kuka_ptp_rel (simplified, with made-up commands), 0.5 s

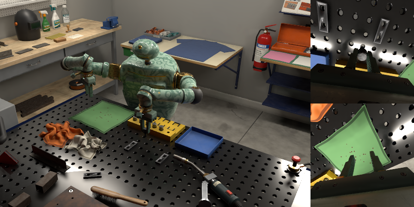R joints 133 67 -85 125 -116 136 -133, 406 -287 151, 0 0 -100, -58 -81 0, 42. L joints 118 28 -85 80 141 -125 82, 604 154 101, 2 -1 -100, -26 -97 0, 25. Torso joints 170. Base. Camera 1964 664 1026, -84 -28 -47, -32 95 1

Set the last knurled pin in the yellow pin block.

L: PTP_REL {A1 2.61, A2 18.97, A3 -1.22, A4 21.89, A5 3.58, A6 0.37, A7 2.91}
L: GRIP(11.8)
